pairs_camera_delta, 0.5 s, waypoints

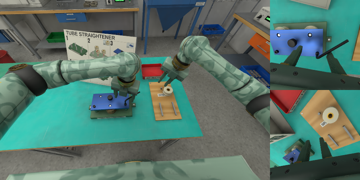R 143 -40 548, -32 53 79, 85 52 0, 26. L -52 35 522, -13 57 81, 97 24 -1, 70. Base. Head -4 54. Camera 555, 0 -59 -81

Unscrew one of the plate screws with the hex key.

R: position x=+2 y=-1 z=+3 rotation rx=+9.9 ry=-8.5 rz=-17.6 | L: position x=-68 y=+8 z=-6 rotation rx=+0.5 ry=+1.8 rz=+1.5 | base forward=+0 left=+0 turn_left=+0.0
